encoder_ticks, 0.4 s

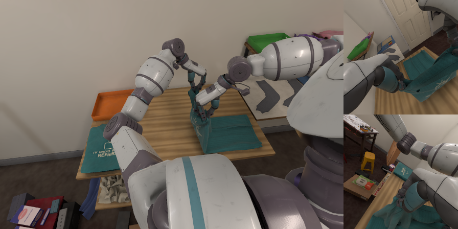R joints 117 38 -107 117 104 -39 -19, 540 60 1068, 1 3 -100, -1 100 3, 0, tips 21 43 153, 30 61 155, 5 61 154. L joints 79 27 -46 82 85 -89 -46, 758 60 1068, 0 3 -100, 0 100 3, 0, tips 23 -50 154, 31 -68 155, 8 -65 155. Torso joints 519. Base. Camera -22 224 1660, 71 -2 -71, -9 -99 -6
3380,2476,831,3381,3226,1601,1834,0,21,43,153,30,61,155,5,61,154,2942,2357,1520,2987,3017,1039,1526,0,23,-50,154,31,-68,155,8,-65,155,519,0,0,2048

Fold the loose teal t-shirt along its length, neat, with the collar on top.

3363,2557,843,3403,3270,1596,1751,0,26,82,136,28,35,141,7,50,147,2963,2308,1492,2972,2986,1040,1561,0,27,-91,134,29,-41,143,7,-51,148,520,0,0,2048
